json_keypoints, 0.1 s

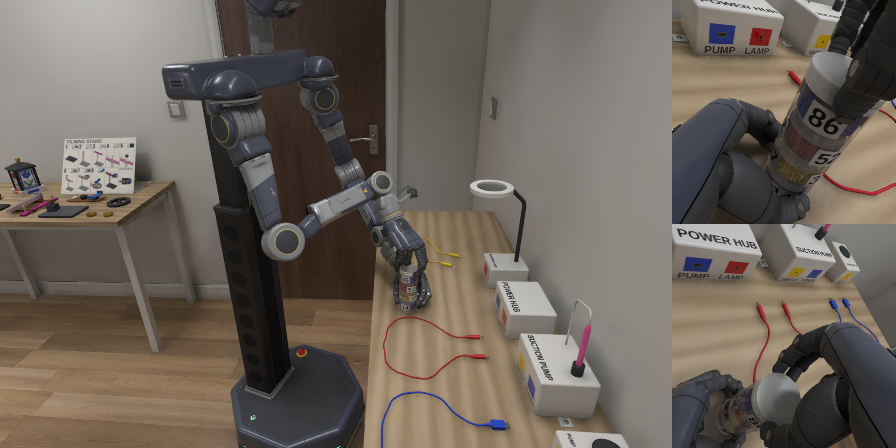R 467 -58 135, 0 1 -100, 86 -51 0, 44, tips 13 15 124, 24 73 125, 7 74 125, -11 43 56, -22 42 51. L 463 -54 21, 7 -81 -58, -100 -9 0, 43, tips 15 -17 124, 24 -74 125, 7 -75 125, -10 -43 56, -22 -42 51. Base. Camera 731 -1014 729, -41 81 -42, 90 43 -5
{"right": {"points": [466.7, -59.1, 255.4, 439.5, -41.6, 135.6, 494.3, -73.8, 135.3], "thumb": [12.6, 14.7, 124.1], "index": [24.1, 72.7, 125.3], "middle": [6.7, 73.8, 125.1], "ring": [-10.5, 42.6, 56.2], "little": [-21.9, 41.6, 51.3]}, "left": {"points": [454.4, 43.1, 90.8, 431.9, -57.0, 21.1, 494.5, -51.4, 21.1], "thumb": [15.5, -16.9, 124.2], "index": [24.2, -74.3, 125.4], "middle": [6.6, -75.2, 125.4], "ring": [-10.1, -43.2, 55.7], "little": [-22.0, -41.8, 50.6]}, "base": [0.0, 0.0, 0.000]}

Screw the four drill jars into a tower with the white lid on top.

{"right": {"points": [467.2, -59.1, 254.9, 451.5, -40.2, 134.9, 482.6, -77.5, 134.8], "thumb": [16.3, 35.3, 120.9], "index": [22.7, 64.0, 123.5], "middle": [6.2, 63.4, 122.5], "ring": [-10.7, 42.9, 55.9], "little": [-21.3, 41.1, 51.7]}, "left": {"points": [449.3, 43.3, 89.4, 439.4, -56.8, 19.5, 487.2, -49.8, 19.5], "thumb": [17.0, -47.7, 116.3], "index": [22.1, -56.4, 121.2], "middle": [6.1, -59.3, 120.3], "ring": [-10.2, -43.4, 55.6], "little": [-21.5, -41.4, 51.0]}, "base": [-0.1, -0.1, 0.000]}
